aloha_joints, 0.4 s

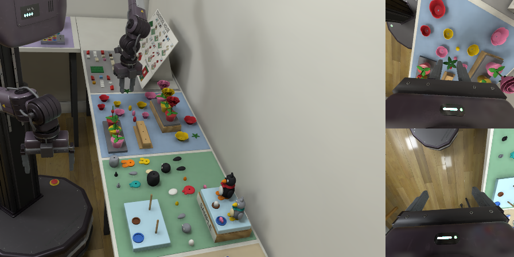R joints -10 2 -2 117 5 -107 43, 389 -223 174, 0 0 -100, 71 71 0, 110. L joints 49 90 -97 127 -49 -26 91, 234 344 127, 0 0 -100, 43 90 0, 35. Torso joints 877. Base. Camera 1048 -773 975, -32 74 -59, 85 49 16
[0.855, 1.574, -1.684, 2.209, -0.847, -0.454, 1.586, 0.32, -0.173, 0.026, -0.028, 2.042, 0.079, -1.870, 0.742, 1.00, 0.877, 0.000, 0.000, 0.000]

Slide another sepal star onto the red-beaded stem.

[1.025, 1.290, -1.754, 2.242, -1.063, -0.535, 1.887, 0.30, -0.175, 0.026, -0.029, 2.041, 0.079, -1.867, 0.742, 1.00, 0.878, 0.000, 0.000, 0.000]
